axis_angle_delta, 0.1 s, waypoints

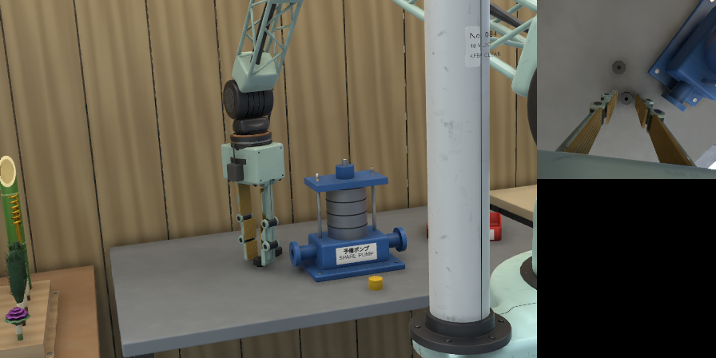R 939 181 35, -1 0 -100, -89 -46 1, 46. Camera -583 512 536, 95 -23 -21, -24 -97 -6

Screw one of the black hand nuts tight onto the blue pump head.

position: 0.1 0.0 -0.7; rotation: 0.16 -0.99 -0.05 0.3
